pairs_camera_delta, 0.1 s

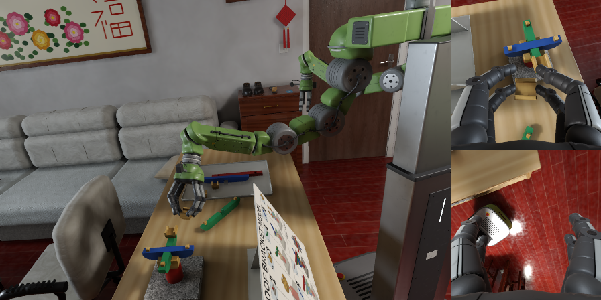R 454 -250 1570, 8 91 40, 34 -40 85, 126, tips 18 -74 147, 18 74 147, -18 74 147, -18 -74 147. L -127 193 868, -10 96 -24, -95 -2 31, 28, tips 18 22 147, 18 -22 147, -18 -23 147, -18 23 147. Base. Camera 705, -12 -91 -40

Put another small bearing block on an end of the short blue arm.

R: position x=+0 y=+0 z=+0 | L: position x=+5 y=+19 z=-56 rotation rx=-1.0 ry=-7.5 rz=-3.4 grip=+1 thumb thumb_x=+0 thumb_y=+0 thumb_z=+0 index index_x=+0 index_y=+0 index_z=+0 middle middle_x=+0 middle_y=+11 middle_z=-3 ring ring_x=+0 ring_y=-13 ring_z=-4 | base forward=+0 left=+0 turn_left=+0.0
